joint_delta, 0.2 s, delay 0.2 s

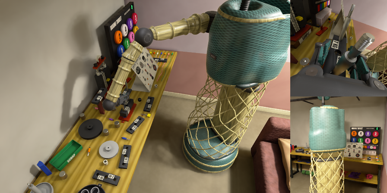R joints 97 -2 14 59 -47 -99 -19, 773 -247 209, -59 -67 -45, -75 66 1, 56. Torso joints 834. Base. Camera 971 822 1194, -24 -69 -69, -92 39 -7

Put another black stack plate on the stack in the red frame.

R449490489449500504495490 B500500500
